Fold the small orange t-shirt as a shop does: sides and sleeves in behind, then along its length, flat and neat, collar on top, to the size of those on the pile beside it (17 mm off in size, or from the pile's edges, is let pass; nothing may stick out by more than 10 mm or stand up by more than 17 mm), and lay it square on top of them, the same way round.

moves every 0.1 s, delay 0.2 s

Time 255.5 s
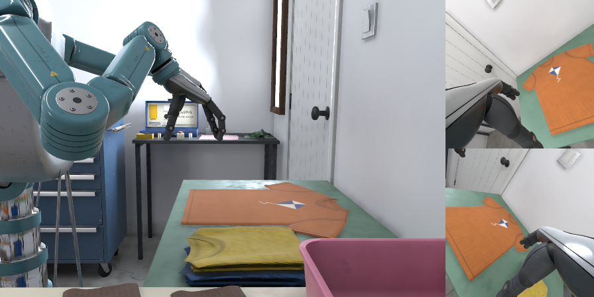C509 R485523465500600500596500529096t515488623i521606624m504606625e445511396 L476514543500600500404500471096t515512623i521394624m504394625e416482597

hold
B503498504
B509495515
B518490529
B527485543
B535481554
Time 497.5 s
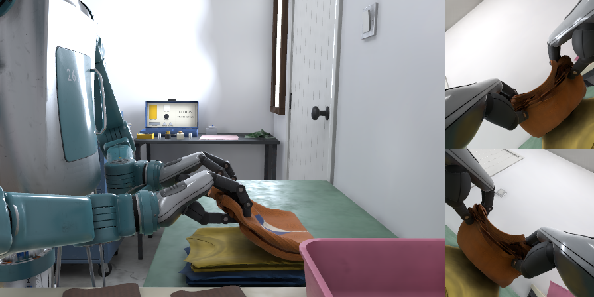C509 R507551402581553525551415516002t518543622i522561626m504559625e437518320 L503550436584553492447585505003t517458622i524441625m504440625e428532511

R495511500501500498500 L494511499500500497500
R495511499501500498500 L494511499500500497500
R495511499501500497500 L495512500500500498500
R495511500 L496512500500500498500
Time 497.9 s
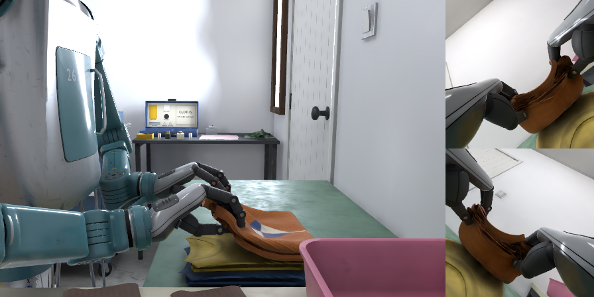C509 R505555402582551526548414515002t518543622i522561626m504559625e436520322 L501554436586550492450586504003t517458622i524441625m504440625e426533509

R496510500500500498500 L496510500500500498500i496524489
R497508500500499498500 L496508499500500498500
R498506500 L498507499
R499504500501500499500t502528485 L499505500500500499500
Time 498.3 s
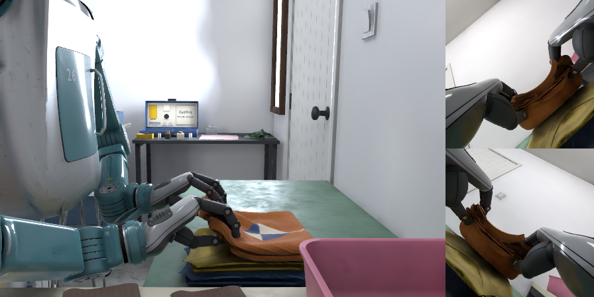C509 R503559402584548527545412515002t518543622i522561626m504559625e435522324 L499558436587548492452588505003t515458622i520441625m504440625e425534508

hold
R499505499
R501500498500500500500
hold
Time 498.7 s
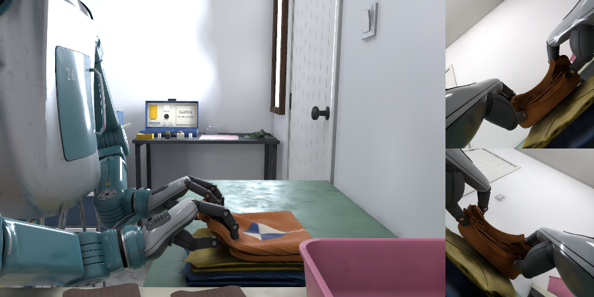C509 R503558402585546527544411514002t518543622i522561626m504559625e435522325 L498560436588547492453588504003t515458622i519441625m504440625e425534507

R501501498500500500500
hold
R501501498
R501499500
R501496502
R501493503
R500493503 L500499500
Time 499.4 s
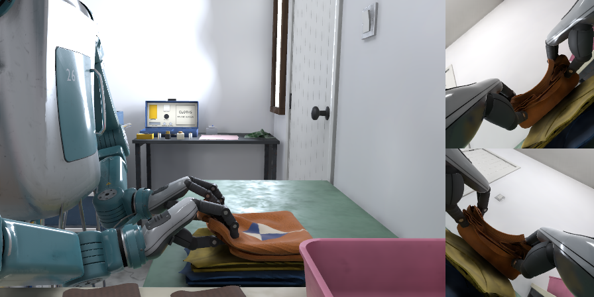C509 R504557402584546527544411514002t518543622i522561626m504559625e435522325 L499560436588547492453588505002t515458622i519441625m504440625e425534507

hold
hold
hold
hold
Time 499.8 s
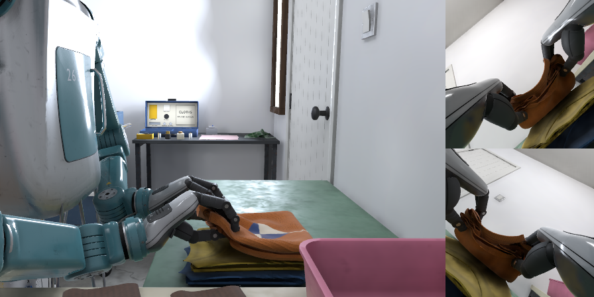C509 R504556403584546527544411514002t518543622i522561626m504559625e435522324 L499559436588547492453588505003t515458622i519441625m504440625e425534507

hold
R500500500
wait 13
R500500500500501501500 L500500500500500501500
R500500500499502502500 L500499500500501502500
R500500499499502503500 L500498500500501502500
R499501499499503504500 L501498500500501502500
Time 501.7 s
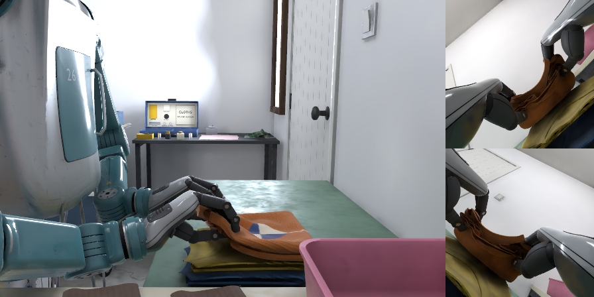C509 R504556403584548526545412514002t518543622i522561626m504559625e435522324 L499559436587548491452588505002t515458622i519441625m504440625e425534508

R499501499499503504500 L501498500500502503500
R500500500499503504500 L500498500500502504500
R500500499499503504500 L500498501501501504500
R500501499499503504500 L500498500501501503500
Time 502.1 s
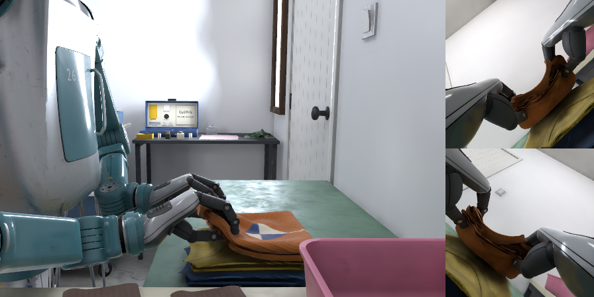C509 R503557402582553522551415513002t518543622i522561626m504559625e434522324 L499559436585552490448585506002t515458622i519441625m504440625e425533510

R500500499499503503500 L501499500500501502500
R500500500499502502500 L501499500500501502500
Rm501487494
hold
